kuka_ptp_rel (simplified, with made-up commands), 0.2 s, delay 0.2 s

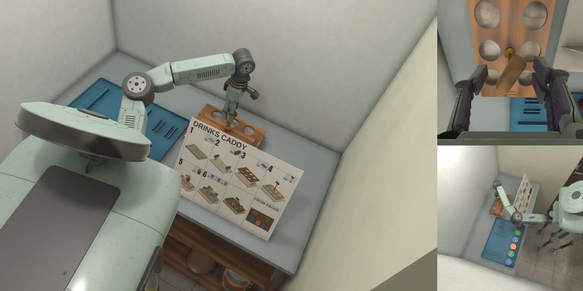R joints -22 109 84 79 72 99 40, 765 -187 179, 0 0 -100, -99 15 0, 67. Torso joints 618. Base. Camera -225 -311 1219, 61 9 -79, 30 -94 13

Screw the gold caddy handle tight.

PTP_REL {A1 -0.27, A2 1.75, A3 1.97, A4 0.50, A5 -1.69, A6 -1.88, A7 -22.47}
